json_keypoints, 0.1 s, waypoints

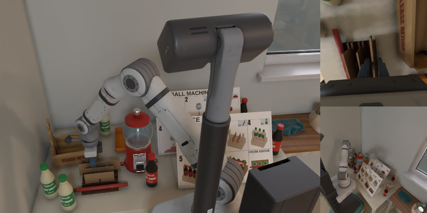R 496 336 57, 0 0 -100, 98 -22 0, 22. Base. Camera -440 413 943, 78 -32 -54, -37 -93 1
{"arm": {"points": [496.3, 335.7, 177.2, 475.9, 340.2, 57.2, 516.8, 331.1, 57.3]}, "base": [0.0, 0.0, 0.000]}

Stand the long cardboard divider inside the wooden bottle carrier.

{"arm": {"points": [495.4, 335.9, 178.4, 486.7, 337.9, 58.3, 506.2, 333.6, 58.5]}, "base": [-1.1, 0.0, 0.000]}
